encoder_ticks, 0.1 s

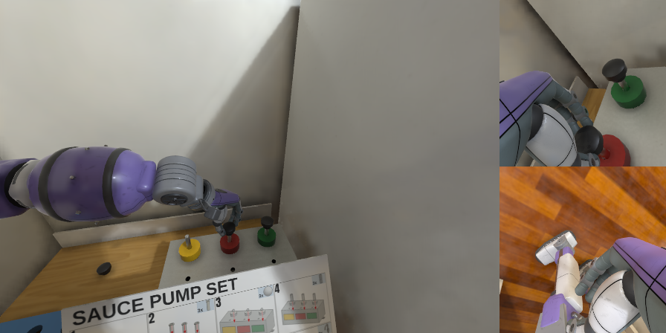R joints -15 22 -25 51 -31 24 -130, -29 -214 471, 75 43 -50, -60 12 -79, 30, tips 15 25 124, 21 69 125, 4 69 126, -12 70 122. L joints 126 58 -102 124 62 -58 53, 495 139 985, 2 0 -100, -93 38 -2, 27, tips 14 -24 124, 24 -66 125, 6 -66 124, -10 -43 55. Torso joints 421. Base. Camera 178 18 1333, 88 17 -45, 20 -98 0
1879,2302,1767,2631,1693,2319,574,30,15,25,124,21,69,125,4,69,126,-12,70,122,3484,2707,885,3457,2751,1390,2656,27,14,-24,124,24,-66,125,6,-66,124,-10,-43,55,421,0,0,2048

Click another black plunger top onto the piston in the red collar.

1878,2305,1766,2637,1692,2315,577,30,15,25,124,21,69,125,4,69,126,-12,70,122,3477,2706,880,3455,2746,1394,2657,12,16,-42,119,23,-58,124,6,-59,122,-10,-43,55,420,0,0,2048
